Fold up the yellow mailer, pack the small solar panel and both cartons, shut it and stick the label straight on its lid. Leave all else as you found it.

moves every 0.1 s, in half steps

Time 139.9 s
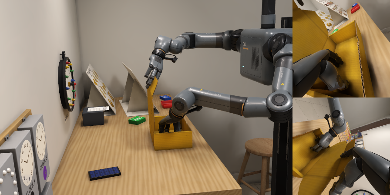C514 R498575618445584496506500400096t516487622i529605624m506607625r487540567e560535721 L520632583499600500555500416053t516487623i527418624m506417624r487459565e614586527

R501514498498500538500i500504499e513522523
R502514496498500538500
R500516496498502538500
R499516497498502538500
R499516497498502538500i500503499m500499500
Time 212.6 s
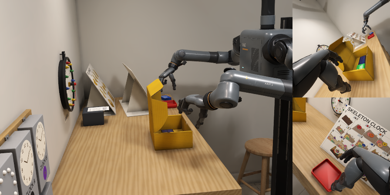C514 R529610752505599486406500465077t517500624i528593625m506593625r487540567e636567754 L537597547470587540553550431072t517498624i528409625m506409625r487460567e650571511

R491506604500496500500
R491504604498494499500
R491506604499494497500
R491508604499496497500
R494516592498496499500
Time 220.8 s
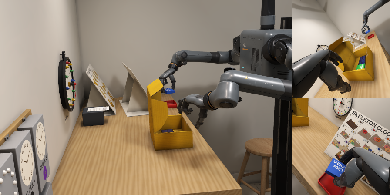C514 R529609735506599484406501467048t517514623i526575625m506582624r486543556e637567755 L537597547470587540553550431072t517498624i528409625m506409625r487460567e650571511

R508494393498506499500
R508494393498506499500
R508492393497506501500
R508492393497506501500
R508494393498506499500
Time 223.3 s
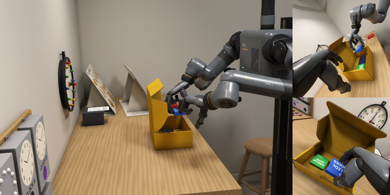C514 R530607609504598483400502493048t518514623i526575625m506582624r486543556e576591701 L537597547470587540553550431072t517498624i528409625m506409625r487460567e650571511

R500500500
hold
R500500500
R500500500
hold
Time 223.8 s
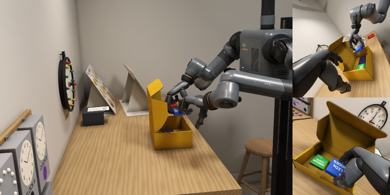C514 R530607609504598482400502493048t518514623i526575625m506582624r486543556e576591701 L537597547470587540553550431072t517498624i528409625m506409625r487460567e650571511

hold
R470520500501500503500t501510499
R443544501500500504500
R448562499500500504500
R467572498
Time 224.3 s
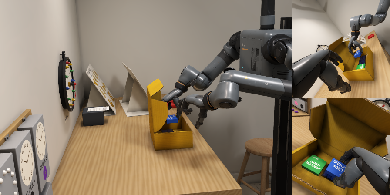C514 R520617609501599483400500493048t517514623i526575625m506582624r486543556e576592701 L537597547470587540553550431072t517498624i528409625m506409625r487460567e650571511

R485572499e512510504
R496566500e512510507
R499548502
R502532501t501507500i499493499
R500516500t500502500i500498500
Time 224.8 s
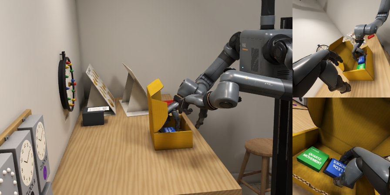C514 R519631609501598483400500493049t517513623i526575625m506582624r486543556e579594702 L537597547470587540553550431072t517498624i528409625m506409625r487460567e650571511

Rt500499500i500501500m500501500
Rt500499500m500502500
Rt500499500i500502500m500503500
Rt500498500i500502500m500503500
Rt500495500i501507500m500506500r500499502
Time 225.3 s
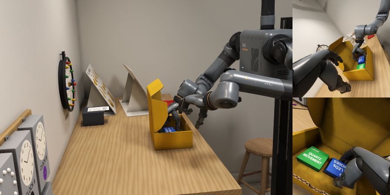C514 R519631609501598483400500493055t517511624i526578625m506586624r486543556e579594702 L537597547470587540553550431072t517498624i528409625m506409625r487460567e650571511

Rt500495500i501509500m500504500r500499505
Rm500501500r500499505
Rm500498500r500499505
Rr500499505
Rr500499504
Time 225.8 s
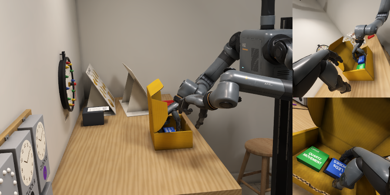C514 R519631609501598483400500493064t517507624i527587625m506587624r487541564e579594702 L537597547470587540553550431072t517498624i528409625m506409625r487460567e650571511

Rr500499503
hold
hold
R502468501 L470510493490512497500t500503500i500498500m500497500
R504436500 L439522483481526492500
R512420499e481484497 L426524478479530489500i500498500m500498500
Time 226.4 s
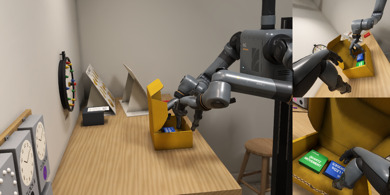C514 R520624609500598482400499493064t517506624i527587625m506587624r487540566e578593701 L531599545475590536547544423077t517500624i528407625m506406625r487460567e639571511

R530418500e483486498 L425526480479528489500
R556426498e494494494 L428522482478528490500
R575438492t500503500i500497500m500497500e499502488 L432520484478530490500
R561434483505502503500t500505500i500498500m500498500e485494469 L432522486477528492500
R535422473511502508500t501514500i500494500m500494500r500500498 L431526493479526493500
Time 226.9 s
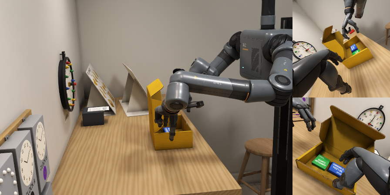C514 R533604607499599484400498494060t517509624i527585625m506585624r487540566e575591698 L512607540494597522526523406078t517501624i528406625m506406625r487460567e604567519

R514412465516500513500t500503500i500498500m500498500r500501500 L427530509485520494500
R503408461516500513500t500497500i500501500r500500501 L427534526491512495500
R497408464516502513500i500502500m500502500 L435536549494506499500
R490410467514502512500i500501500e456434438 L444534570
R478412472510500507500e451416460 L462530584
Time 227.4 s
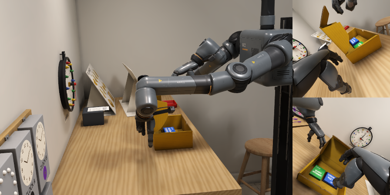C514 R533579597487599498401487494057t517510624i527584625m506584624r487540567e563578679 L494616549499599514515514402078t517501624i528406625m506406625r487460567e577558542

R465412477e455412474 L477524597
R447428480499500497500e470432479 L489522601
R433450482499500493500e483450482 L494516599
R415482484500500487500 L496510566
R401506485501500480500 L498504524
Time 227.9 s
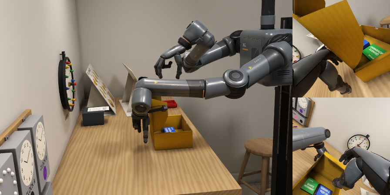C514 R517563592493600500400493494058t517510624i527584625m506584624r487540567e555560672 L490621573499599514515514402078t517500624i528406625m506406625r487460567e578566546

R393522483502498479500e488450484
R399522482501498480500e490444481
R434512492499500488500e496466482
R479506498
R499502502
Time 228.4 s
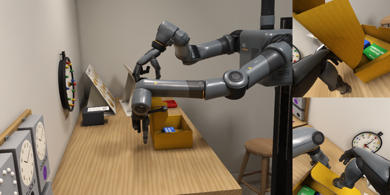C514 R498566589508600501401508493058t517510624i527584625m506584624r487540567e554550667 L490621573499599514515514402078t517500624i528406625m506406625r487460567e578566546

hold
hold
hold
hold
R500502500
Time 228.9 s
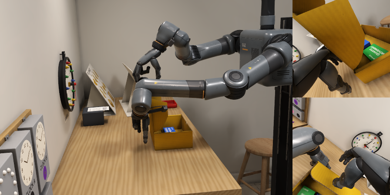C514 R498566589507600501400507493058t517510624i527584625m506584624r487540567e554551668 L490621574499599514515514402078t517500624i528406625m506406625r487460567e578566546

hold
hold
hold
R503520499500502496500e499498506 L503500504
R509538500500502491500e498500512 L505500507
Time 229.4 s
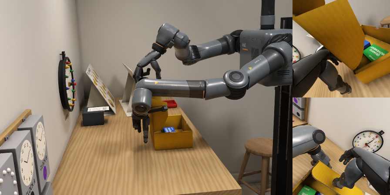C514 R498570589509600501401509494058t517510624i527584625m506584624r487540567e554550668 L491621574499599514515514402078t517500624i528406625m506406625r487460567e579566546

R530538503500502491500e499512515 L505500507
R551530502 L505502507
R559530504 L507502508
R561532505 L507500508
R559536504500500504500 L505500507
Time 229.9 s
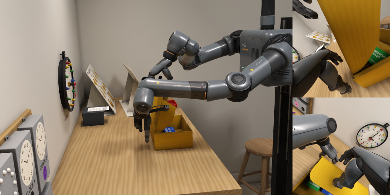C514 R512578590511599500401511495057t517510624i527584625m506584624r487540567e554558673 L492621576499599514515514402078t517500624i528406625m506406625r487460567e580568544

R555540503501500512500 L505500507
R551546502499500520500 L504500509
R546552502497498526500t500501500 L504500509
R536554501498498521500t500508500i500496500m500497500r500500499e508526523 L507502513500502500500
R524552502500500513500r500500498 L509502514
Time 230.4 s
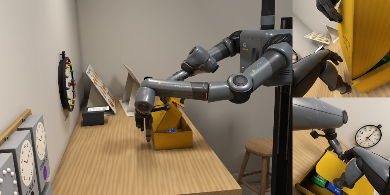C514 R524591590492600499400492494057t517511624i527583625m506584624r487540566e557567680 L494622579499599514514514402078t517500624i528406625m506406625r487460567e582570543

R515550501500500513500 L509502514
R512550499499500520500t500507500i500497500m500497500r500501498 L507502513
R511548501499500527500 L507500513
R508548502498500533500i500497500 L507500513
R506552501498500533500
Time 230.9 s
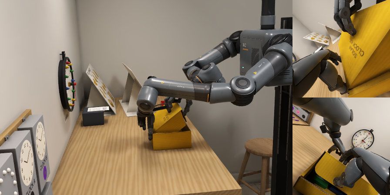C514 R527603590468595498405468494052t516512624i527581625m506581624r487541563e560573683 L496622582499599514515514402078t516501624i528407625m506406625r487460567e584572542

R506554501499502531500t501505500e507514499 L503502504
R512550502499500520500t500502500i500501500m500501500e507512499 L501502503
R517538502500500504500t500501500 Lt502499500
R519524503501500485500t500499500i500502500m500501500
R517512502503500470500i500502500m500501500 Lt502499500i500499499
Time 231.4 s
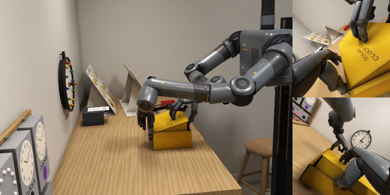C514 R532612591464593498407464495056t516511624i527583625m506585624r487541564e562577683 L496622583499599514514514402077t517500624i528406625m506406625r487460567e584572542

R513506500502500462500t500498500i500502500m500501500
R505502498503500461500t500494500i501506500m500503500
R500504500503500461500t501493500i501506500m500504500r500499502e499498497 Lt499501500
R500508500502500462500m500504500 Li500500501
R497512501502500462500m500503500
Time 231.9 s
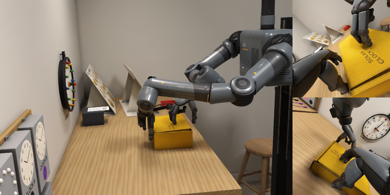C514 R535614591500600500400500494070t517504624i527590625m506591624r487540566e563578683 L496622583499599514514514402078t517501624i528406625m506406625r487460567e584572542

R496516500503500465500r500500501
R497510501502500479500m500501501
hold
Rm500500502
Rm500499502
R502506501500500496500m500499502
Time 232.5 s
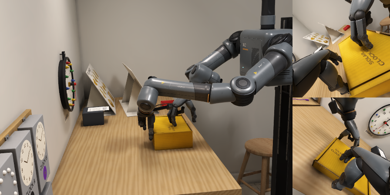C514 R534614591512599501401512494071t517504624i528590625m506592624r487540566e563578681 L496622583499599514514514402078t517501624i528406625m506406625r487460567e584572542

R512474502m500499502
R523434503m500498501
R527406501e486474488
R530404503m500499499e477456488
R532406504e465432493
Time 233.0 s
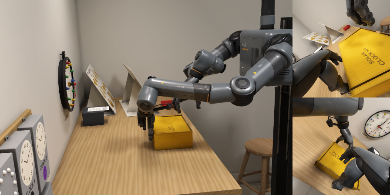C514 R541597591514599500401514494071t517504624i528590625m506591625r487540566e560573679 L496622583499599514514514402078t517501624i528406625m506406625r487460567e584572542

R529414502e463420496
R517446502e478446499
R506482501
hold
hold
hold
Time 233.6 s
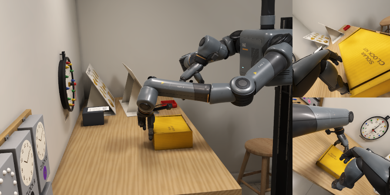C514 R545584591514599501401514494070t517504624i528590625m506590625r487540566e555562679 L496622583499599514514514402078t517501624i528406625m506406625r487460567e584572542

hold
R500498500
R502498501
hold
hold
hold
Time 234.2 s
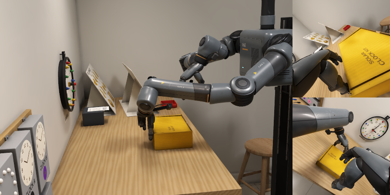C514 R545584591514599501401514494070t517504624i528590625m506590625r487540566e555562679 L496622583499599514514514402078t517501624i528406625m506406625r487460567e584572542

R468506530502502505500t500503500i499494500m500494500e487470541
R435514562501504512500t500509500i499488500m500489500e481444581
R422516576500506513500t500510500i499488500m500488500e492458591
R422514576501506512500t500509500i499488500m500488500e504484577
R424514573502506513500t500509500i499494500m500490500e510496569
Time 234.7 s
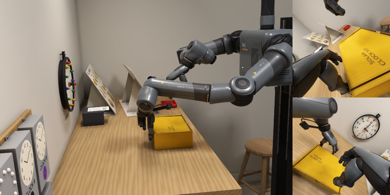C514 R527588609504600501400504499044t517514624i526575625m506575625r487540566e553554696 L496622583499599514514514402078t517501624i528406625m506406625r487460567e584572542

R425516571501506514500t500509500i500495500m500495500e514498567
R425516571501506514500t500499500i500498500e517496566
R423516575500506513500t500504499i499494500m500495499r500500499
R423514575500506513500i500498500m500498500r500500501e522506553
R424516573501506514500t500507499i500498500m500498500r500500499e523512546
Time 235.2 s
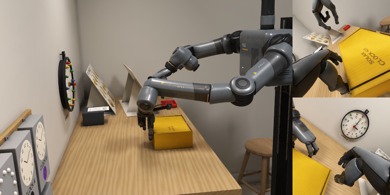C514 R505592629491600502401491505031t517522623i526569625m506569624r487540566e558553714 L496622583499599514514514402078t517501624i528406625m506406625r487460567e584572542

R425516571501506514500t500501500i500501500m500501500r500500501e521506541
R425516571501506514500t500501500m500501500e520500538
R424516573501506514500e520498535
R424516573500506513500e518500530
R424516573500506513500e516502525
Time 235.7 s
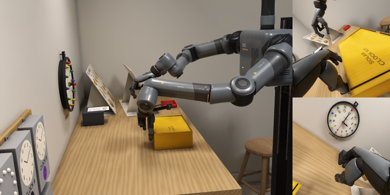C514 R484596649479598504403478510030t517523623i526570625m506570624r487540567e563554724 L496622583499599514514514402078t517501624i528406625m506406625r487460567e584572542

R425514571501506514500e513502518
R425516571501506514500e510502515
R425516571500506513500
R424516573500506513500
R424516573501506514500
